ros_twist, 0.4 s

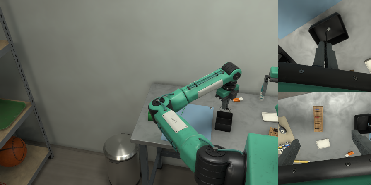R 547 2 311, 0 0 -100, 0 100 0, 110. L 634 206 137, 0 1 -100, 76 -65 0, 3. Camera -522 286 1093, 76 24 -61, 26 -96 -6

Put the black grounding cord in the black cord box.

right_twist: {linear: {x: 0.000, y: 0.000, z: 0.000}, angular: {x: 0.00, y: 0.00, z: 0.00}}
right_gripper: {position: 0.110}
left_twist: {linear: {x: 0.010, y: -0.009, z: -0.024}, angular: {x: -0.01, y: 0.01, z: -0.43}}
left_gripper: {position: 0.000}
